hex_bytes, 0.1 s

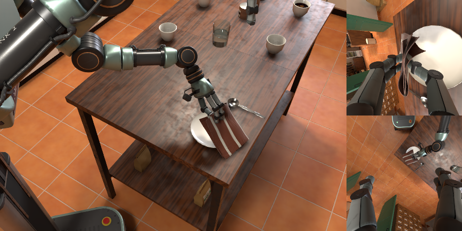R 135 360 637, 0 100 0, -21 0 98, 126, tips 0 -75 146, 12 74 147, -12 74 147. L 140 860 728, 46 70 -55, -49 71 50, 2, tips 0 12 145, 12 -7 147, -12 -7 147. Camera 951, -1 76 65, 100 1 0

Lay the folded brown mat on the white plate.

8008008008008008000008008008008008008008008008008098807F77CD7FA802FFF800800800800800800800800800
